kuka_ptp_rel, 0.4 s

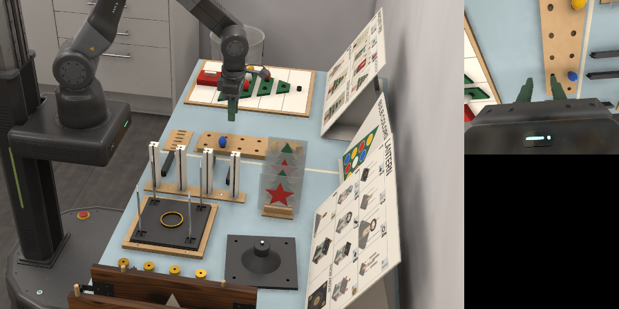R joints -12 36 96 1 47 12, 512 33 84, 0 1 -100, 0 -100 -1, 36. Torso joints 433. Base. Camera 760 -1529 1041, -13 81 -57, 98 17 2

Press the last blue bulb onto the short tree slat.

PTP_REL {A1 8.62, A2 -0.64, A3 2.08, A4 0.04, A5 -1.43, A6 -8.65}
